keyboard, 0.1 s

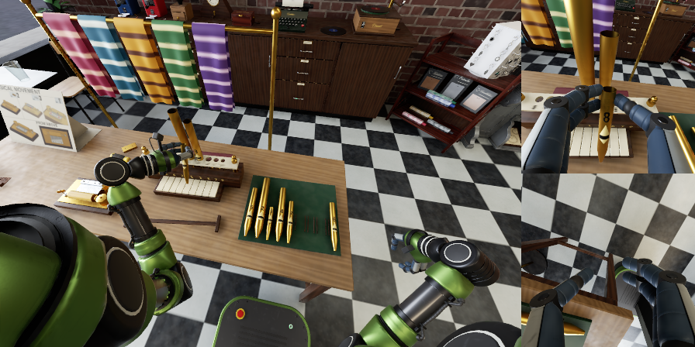R 470 699 197, 9 100 4, 24 1 -97, 39, tips 0 -29 145, 12 28 146, -12 27 146. L -274 497 504, 17 44 88, 98 -1 -18, 13, tips 0 15 144, 12 -15 146, -12 -15 146. Base. Head 11 52. Camera 770, 0 79 62, 100 0 0

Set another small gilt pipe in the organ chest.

R> x1 L> a21 r4 w9 i3 x13
